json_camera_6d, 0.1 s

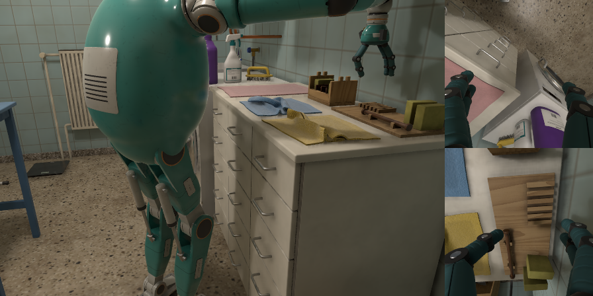R 485 -248 1073, 2 94 34, 98 -9 19, 84, tips 0 -31 144, 12 70 146, -12 71 147. L -170 -439 1543, 10 89 44, -77 -21 61, 126, tips 0 75 145, 12 -74 147, -12 -74 147. Base. Camera 1133, -1 -94 -34
{"right": {"position": [0.485, -0.248, 1.073], "rotation": [-0.207, -0.332, 0.920, 0.978, -0.087, 0.188], "gripper": 0.084, "thumb": [0.000, -0.031, 0.144], "index": [0.012, 0.070, 0.146], "middle": [-0.012, 0.071, 0.147]}, "left": {"position": [-0.170, -0.439, 1.543], "rotation": [-0.633, 0.395, -0.666, -0.768, -0.209, 0.606], "gripper": 0.126, "thumb": [0.000, 0.075, 0.145], "index": [0.012, -0.074, 0.147], "middle": [-0.012, -0.074, 0.147]}, "base": [0.000, 0.000, 0.000]}

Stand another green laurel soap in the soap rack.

{"right": {"position": [0.500, -0.234, 1.034], "rotation": [-0.159, -0.334, 0.929, 0.987, -0.072, 0.143], "gripper": 0.084, "thumb": [0.000, -0.032, 0.144], "index": [0.012, 0.069, 0.147], "middle": [-0.012, 0.071, 0.146]}, "left": {"position": [-0.170, -0.439, 1.543], "rotation": [-0.633, 0.394, -0.666, -0.768, -0.210, 0.606], "gripper": 0.126, "thumb": [0.000, 0.075, 0.145], "index": [0.012, -0.074, 0.147], "middle": [-0.012, -0.074, 0.147]}, "base": [0.000, 0.000, 0.000]}
